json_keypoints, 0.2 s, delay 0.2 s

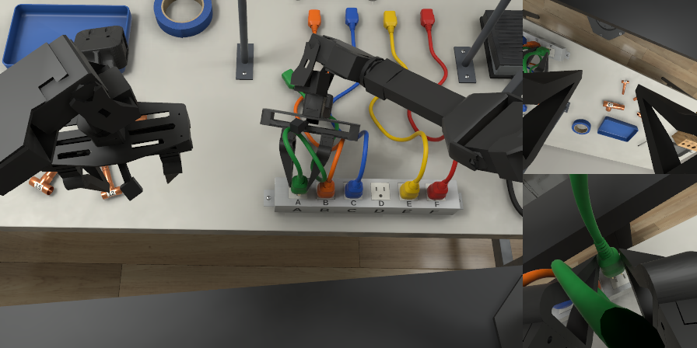R 327 -101 78, -83 23 -51, 31 95 -8, 25. L 266 108 287, -3 -2 -100, -8 100 -2, 66. Camera 35 -15 840, 38 -3 -93, -8 -100 0
{"right": {"points": [426.4, -127.8, 139.2, 320.0, -121.9, 79.6, 333.8, -79.2, 76.2]}, "left": {"points": [269.3, 111.0, 406.9, 262.5, 151.4, 286.1, 269.0, 65.6, 287.7]}}

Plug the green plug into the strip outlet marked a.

{"right": {"points": [429.3, -130.8, 134.3, 322.9, -120.9, 76.1, 335.5, -82.2, 73.9]}, "left": {"points": [269.1, 111.0, 406.9, 262.5, 151.3, 286.1, 269.0, 65.6, 287.7]}}
